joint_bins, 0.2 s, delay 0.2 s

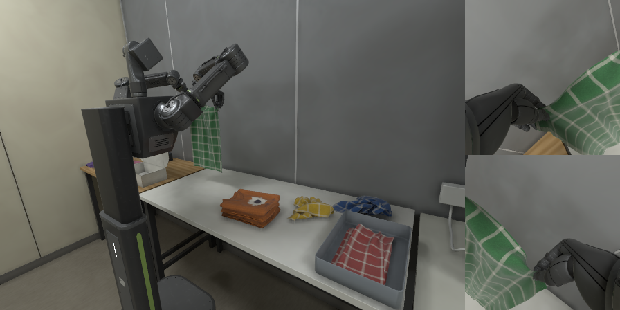R joints 135 29 -107 113 86 -75 88, 486 -41 500, 9 5 -99, 99 -5 9, 0, tips 14 34 105, 19 42 106, 5 42 106, -10 38 102, -23 40 92. L joints 138 52 -112 115 87 -70 59, 505 178 508, 9 -1 -100, -99 9 -9, 0, tips 14 -42 104, 17 -48 107, 3 -37 105, -11 -38 102, -23 -40 91. Torso joints 813. Base. Camera -468 -900 547, 75 61 -25, 61 -79 -6

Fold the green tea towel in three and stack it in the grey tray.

128 130 128 129 128 128 127 0 128 128 128 128 128 128 128 128 128 128 128 128 128 128 128 128 126 128 127 128 128 129 0 128 128 128 128 128 128 128 128 128 128 128 128 128 128 128 128 130 122 120
